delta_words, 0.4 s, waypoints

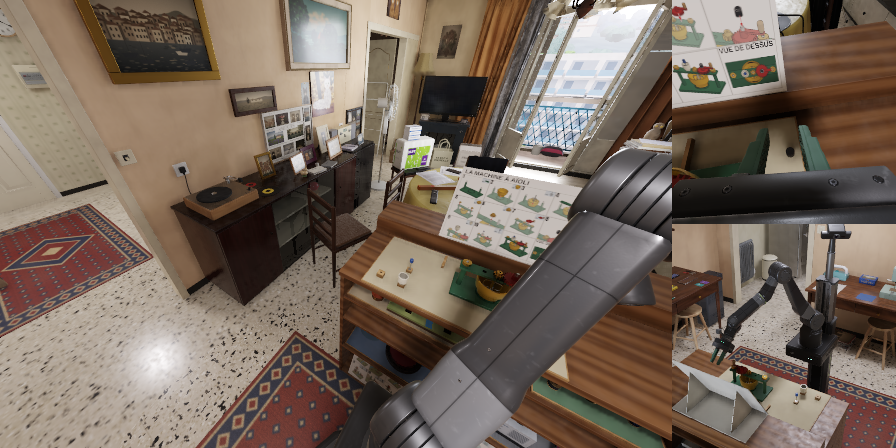R 707 529 456, 47 64 61, 79 1 -62, 34. Base. Camera 687, 0 57 82, 100 0 0

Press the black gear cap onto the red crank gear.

R right 4 down 87 near 3 tipnear 3 ccw 4 tipleft 1 B500500500
